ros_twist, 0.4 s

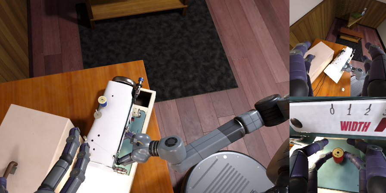R 582 355 131, 73 52 -44, 58 -81 1, 51, tips 22 -35 176, 22 35 176, -22 25 174, -22 -23 174. L 520 540 717, 73 -44 -53, -42 -89 16, 151, tips 22 88 176, 22 -88 176, -22 -88 176, -22 88 176. Camera 301 485 1254, 28 -31 -91, -72 -69 2

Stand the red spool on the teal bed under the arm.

right_twist: {linear: {x: 0.004, y: 0.003, z: -0.004}, angular: {x: 0.00, y: 0.00, z: 0.00}}
right_gripper: {position: 0.051}
right_thumb: {thumb_x: 0.000, thumb_y: 0.000, thumb_z: 0.000}
right_index: {index_x: 0.000, index_y: 0.000, index_z: 0.000}
right_middle: {middle_x: 0.000, middle_y: 0.050, middle_z: 0.010}
right_ring: {ring_x: 0.000, ring_y: -0.049, ring_z: 0.009}
left_twist: {linear: {x: 0.000, y: 0.000, z: 0.000}, angular: {x: 0.00, y: 0.00, z: 0.00}}
left_gripper: {position: 0.151}
left_thumb: {thumb_x: 0.000, thumb_y: 0.000, thumb_z: 0.000}
left_index: {index_x: 0.000, index_y: 0.000, index_z: 0.000}
left_middle: {middle_x: 0.000, middle_y: 0.000, middle_z: 0.000}
left_ring: {ring_x: 0.000, ring_y: 0.000, ring_z: 0.000}
